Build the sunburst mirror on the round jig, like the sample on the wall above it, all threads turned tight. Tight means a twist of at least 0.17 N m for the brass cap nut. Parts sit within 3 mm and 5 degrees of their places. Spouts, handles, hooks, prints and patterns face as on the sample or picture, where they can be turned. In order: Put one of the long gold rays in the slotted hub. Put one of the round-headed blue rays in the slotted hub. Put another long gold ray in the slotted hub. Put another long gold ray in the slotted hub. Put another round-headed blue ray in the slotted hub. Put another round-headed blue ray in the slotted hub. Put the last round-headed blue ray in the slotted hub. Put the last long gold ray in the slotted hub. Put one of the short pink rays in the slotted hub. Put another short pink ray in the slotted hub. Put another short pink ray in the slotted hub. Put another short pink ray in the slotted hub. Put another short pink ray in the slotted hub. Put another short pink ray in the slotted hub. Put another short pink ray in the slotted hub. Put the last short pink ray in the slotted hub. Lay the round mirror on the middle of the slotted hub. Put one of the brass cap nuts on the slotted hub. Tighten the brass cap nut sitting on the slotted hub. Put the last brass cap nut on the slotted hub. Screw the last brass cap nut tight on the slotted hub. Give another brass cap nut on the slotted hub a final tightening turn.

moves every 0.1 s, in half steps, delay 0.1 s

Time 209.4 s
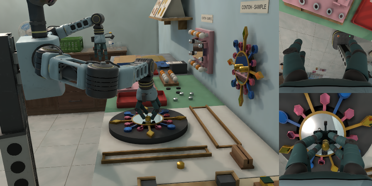C518 R505613523510598520588500453015t519484631i519515631m481518632r481481632e469554442 L439571662500600500533500406112t519566631i519434631m481434631r481566631e366538666

R510500486500650500500m500496499r500504499
R507500483500650500500r500505499e517504522
R505500482499650498500m500496499e524500528
R500500481499650498500r500505499
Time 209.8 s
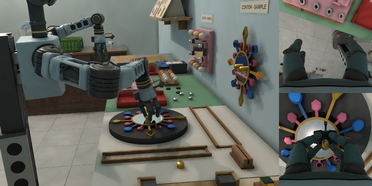C518 R507613520522598503513500401016t519484631i519516631m481518632r481482632e471555445 L439571662500600500533500406112t519566631i519434631m481434631r481566631e366538666

R498500480499650498500m500495498r500506498
R494500481499650498500
R490500482500650500500r500507498
R487500485500650500500m500494498
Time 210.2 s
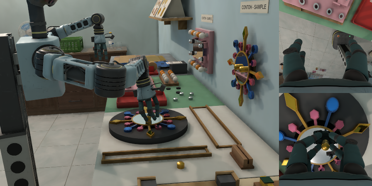C518 R506613516516598485433500425016t519484631i519516631m481518632r481482632e475556450 L439571662500600500533500406112t519566631i519434631m481434631r481566631e366539666

R483500487500648500500r500507498
R482500491499648498500
R479500494497648499500m500493498
R480500498498650501500t500498500i500502500m500495498r500506497e508506518
